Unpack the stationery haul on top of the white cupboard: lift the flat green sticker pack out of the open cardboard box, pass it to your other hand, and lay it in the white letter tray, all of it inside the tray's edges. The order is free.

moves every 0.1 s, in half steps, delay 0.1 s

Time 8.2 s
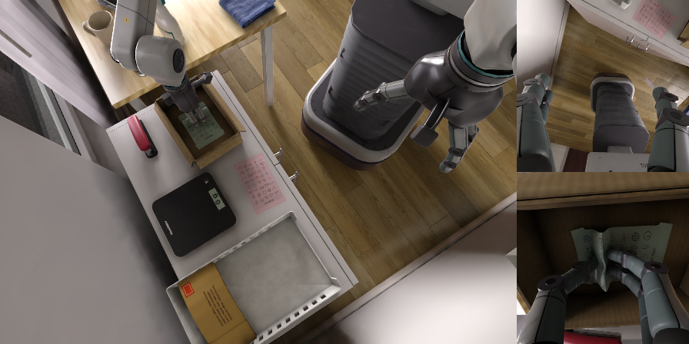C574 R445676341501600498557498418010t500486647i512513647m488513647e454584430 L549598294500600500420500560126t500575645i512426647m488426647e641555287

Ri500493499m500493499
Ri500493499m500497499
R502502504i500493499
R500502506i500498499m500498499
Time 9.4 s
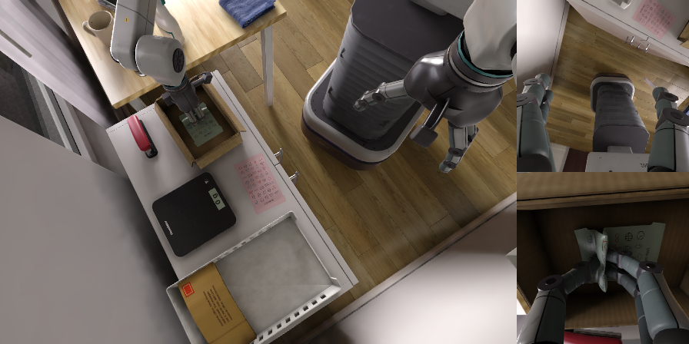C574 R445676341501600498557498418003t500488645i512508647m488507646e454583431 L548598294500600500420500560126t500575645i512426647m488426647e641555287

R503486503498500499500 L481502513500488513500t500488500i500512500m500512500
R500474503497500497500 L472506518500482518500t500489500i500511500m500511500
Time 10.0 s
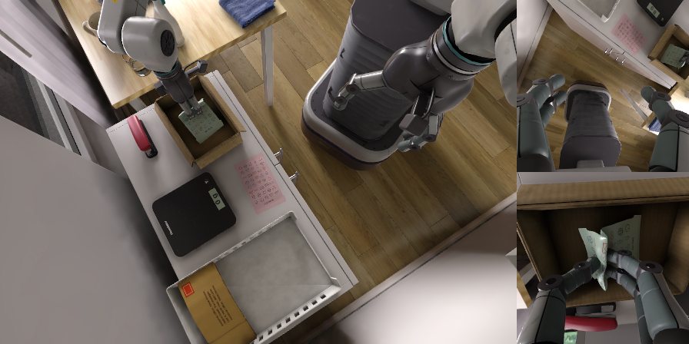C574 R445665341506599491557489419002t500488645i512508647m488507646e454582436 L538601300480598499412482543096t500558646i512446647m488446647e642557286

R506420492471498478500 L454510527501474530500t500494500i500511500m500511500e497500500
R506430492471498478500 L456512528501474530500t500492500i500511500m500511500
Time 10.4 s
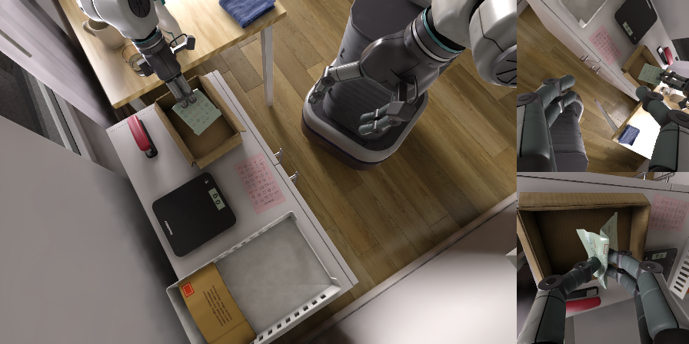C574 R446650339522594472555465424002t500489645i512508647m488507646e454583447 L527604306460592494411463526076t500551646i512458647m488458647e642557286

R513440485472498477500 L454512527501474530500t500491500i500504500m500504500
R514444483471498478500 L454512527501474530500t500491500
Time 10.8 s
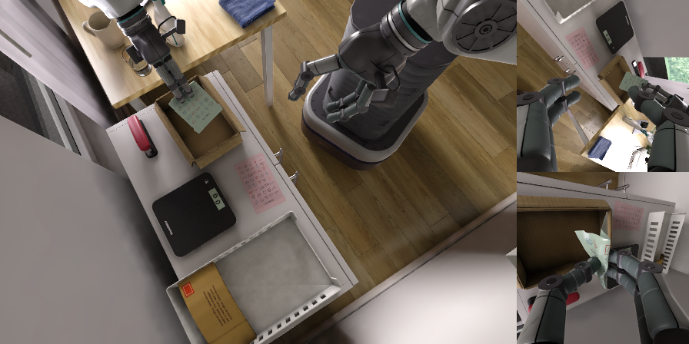C574 R449638335537581455549442435001t500489645i512508647m488507646e454585452 L517606311444582486417445508061t500541646i512463647m488463647e639555287

R518450479472498477500 L454512530501472530500t500498500i500501500m500501500
R518452479472498477500 L456512528502472528500t500492499i500505499m500505499
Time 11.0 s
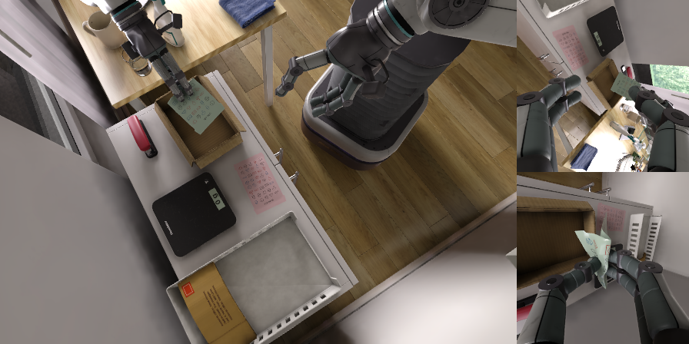C574 R451632333543573447545432442001t500489645i512508647m488507646e454587454 L511608314438576480423437501058t500540646i512466647m488466647e635553288

R518452479471496478500 L456510528501474530500t500498500i500497500m500497500
R518452479471496478500 L456512528501474530500e434482526
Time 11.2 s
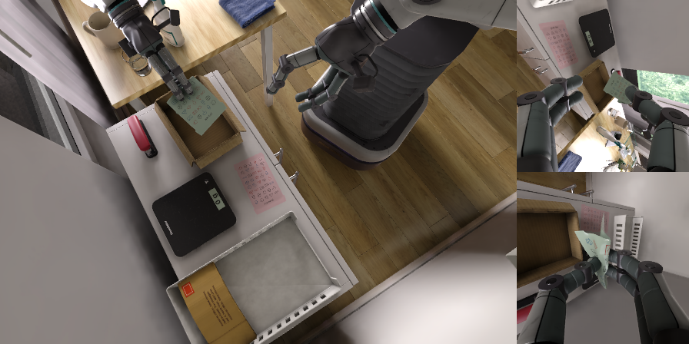C574 R452627330549564441539423450001t500489644i512508647m488507647e454589455 L506609317433569474430429493053t500537646i512467646m488467646e630551290

R518454479474498478500 L453512528501472530500e426484529
R518460481475498479500 L454510527501472527500
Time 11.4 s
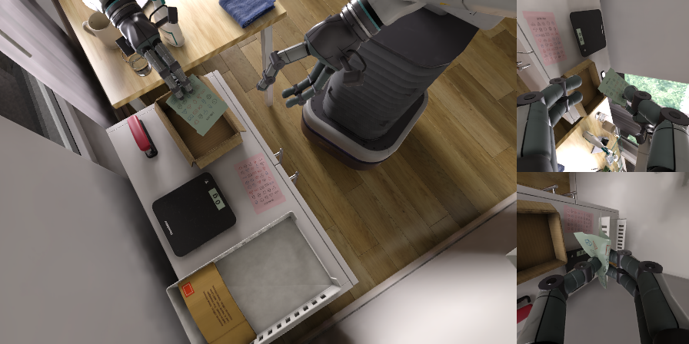C574 R454622328555553436534416459001t500490644i512507647m488507647e454591455 L501611320428562468439422487055t500537646i512465646m488465646e623549293

R516466484479498485500 L458510525501476527500
R510474488483498489500 L466508521501480524500
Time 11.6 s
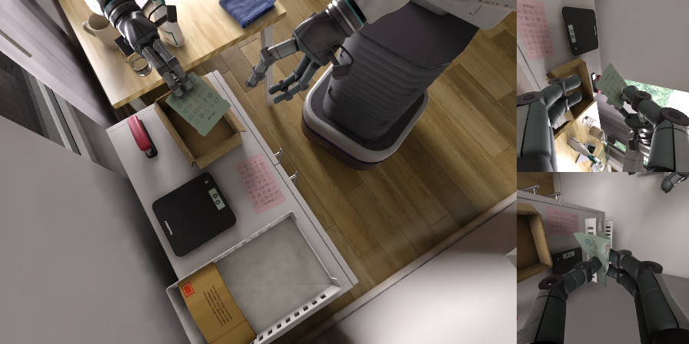C574 R456618326559544432528410466001t500490644i512507647m488507647e454592455 L496612323426555461448417481056t500537646i512464646m488464646e615547296

R511480491489500491500 L479504516501484517500
R509486495494500495500 L487502513501490511500
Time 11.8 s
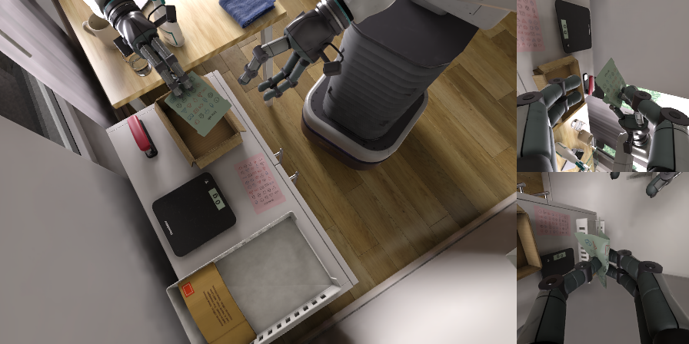C574 R456616325561538430525408471001t500490644i512507647m488507647e454593455 L492613324425549457456413477056t500537646i512464646m488464646e609548298

R506492500497500497500
hold
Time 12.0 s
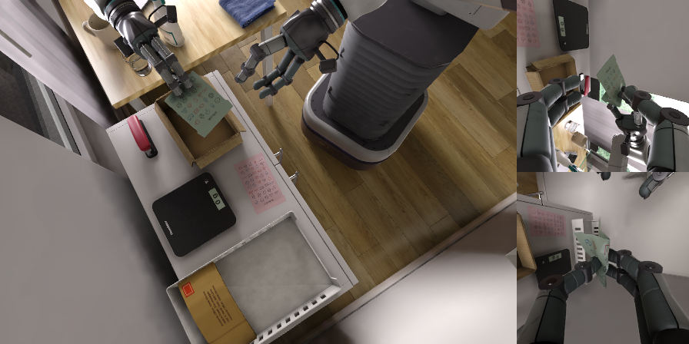C574 R457615324561536430523407473000t500490644i512507647m488507647e454594455 L491613325424547455460412476056t500537646i512464646m488464646e605549300

L503498500
hold
hold
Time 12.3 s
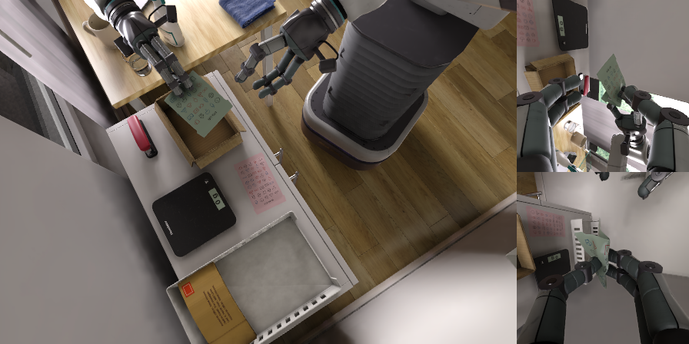C574 R457615324561535429523407473001t500490644i512507647m488507647e454594455 L491613325424547455460412476056t500537646i512464646m488464646e605549300

hold
L504496501
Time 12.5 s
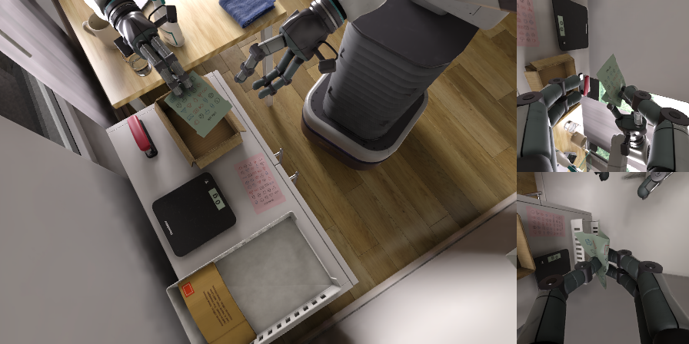C574 R457615324561535429523407473001t500490644i512508647m488507647e454594455 L491613325424547455460412476056t500537646i512464646m488464646e605549300

L506494500
L506494500
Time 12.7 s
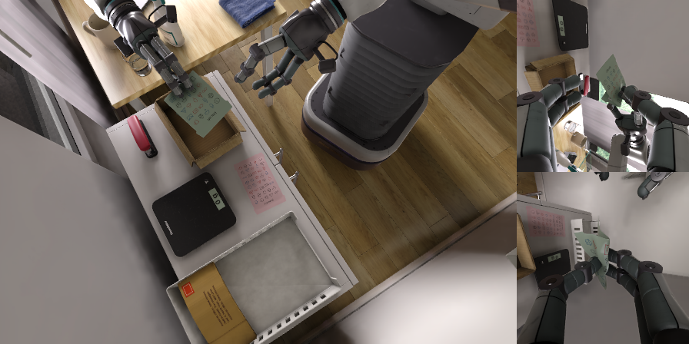C574 R457615324561536429523407473001t500490644i512508647m488507647e454594455 L491613325424547455460412476056t500537646i512464646m488464646e605549300

hold
hold
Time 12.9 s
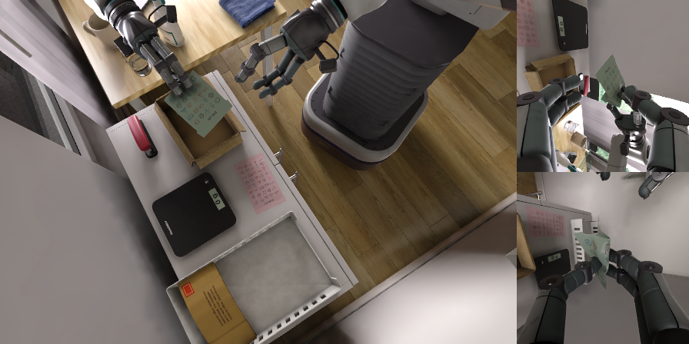C574 R457615324561536429523407473001t500490644i512507647m488507647e454594455 L491613325424547455460412476056t500537646i512464646m488464646e605549300

hold
hold
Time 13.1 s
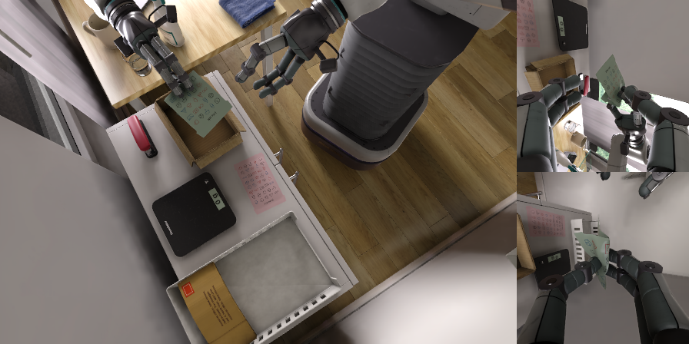C574 R457615324561536429523407473001t500490644i512507647m488507647e454594455 L491613325424547455460412476056t500537646i512464646m488464646e605549300

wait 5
L497502500500498500500t500498500i500502500m500502500
L487508500500496500500t500492500i500508500m500508500
L472518500500494500500t500488500i500512500m500512500e463514513
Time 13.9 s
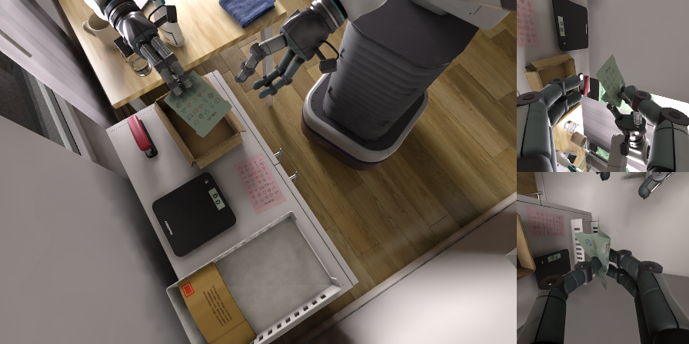C574 R457615324561536429523407473001t500490644i512507647m488507647e454594455 L491613325425547454460412476055t500537646i512464646m488464646e605549300

L457524498500494500500t500488500i500512500m500512500e449520520
L446528496499492502500t500487500i500512500m500512500e441528524
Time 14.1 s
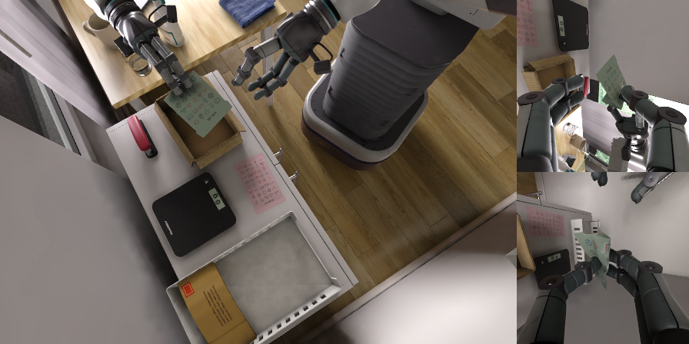C574 R457615324561536429523407473001t500490644i512507647m488507647e454594455 L488615325426547453460412475044t500531646i512470647m488470647e601550301

L441528490499490502500t500489500i500512500m500512500e441534524
L446518481500492500500t500496499i500502500m500502500e456534515
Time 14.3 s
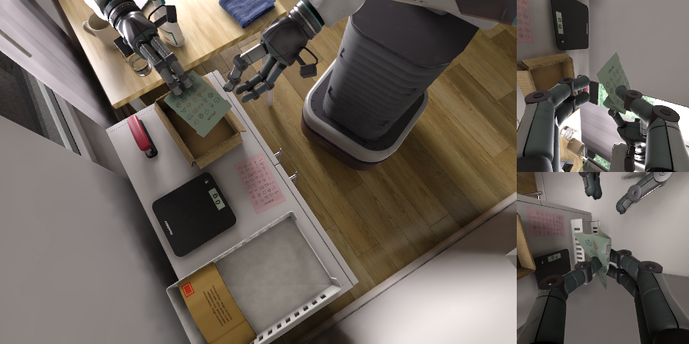C574 R457615324561535429523407473001t500490644i512507647m488507647e454594455 L482618325427547450461412474030t500523646i512477647m488477647e595553304

L455498473502494501500t500498500i500501500m500501500e471524510
L471494476t500499500i500501500m500501500e481514507
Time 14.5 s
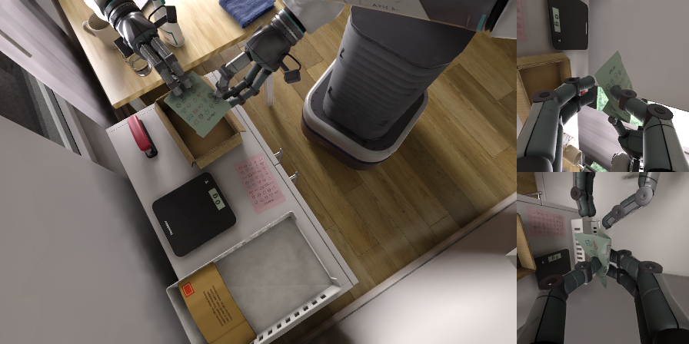C574 R457615324561535429523406473001t500490644i512507647m488507647e454594455 L475621323429547448462412473018t500518646i512482647m488482647e590556306

L482494485499498502500t500496499i500504499m500504499e489508507
L492496494t500498500i500502500m500502500e493510502
